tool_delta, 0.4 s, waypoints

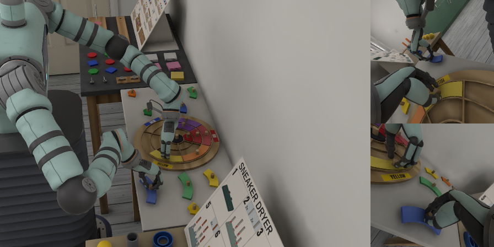R -82 1024 1016, 0 100 0, 100 0 -6, 6, tips 13 30 104, 20 48 105, 5 49 105. L -38 1015 1163, -1 100 -3, 2 3 100, 14, tips 12 -26 104, 20 -53 105, 5 -53 105. Base. Camera 1051, 2 61 79, 100 -3 0

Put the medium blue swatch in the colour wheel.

R525499455498501483494t500503499i499498500m500498499 L497524469500499497503t500502500i500499500m500499500 B500500500
